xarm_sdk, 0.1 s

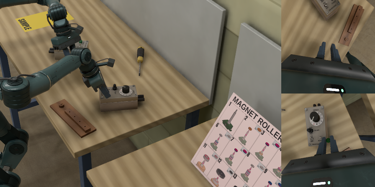R 599 -102 105, 41 11 -90, 26 -96 0, 14. L 460 50 146, 25 -28 -92, -69 -72 3, 18. Base. Camera 674 -1520 1247, 3 78 -63, 100 -2 2
right.set_servo_cartesian([599.0, -101.8, 105.1, 179.9, -25.3, 15.3])
right.set_gripper_position(106)
left.set_servo_cartesian([460.3, 50.1, 146.0, 178.0, -22.3, -42.9])
left.set_gripper_position(141)
base.move(0.0, 0.0, 0.0)

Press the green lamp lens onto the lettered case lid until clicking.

right.set_servo_cartesian([603.7, -74.6, 107.1, 180.3, -25.7, 17.2])
right.set_gripper_position(0)
left.set_servo_cartesian([460.4, 50.1, 145.9, 178.0, -22.3, -42.9])
base.move(0.1, -0.1, 0.0)
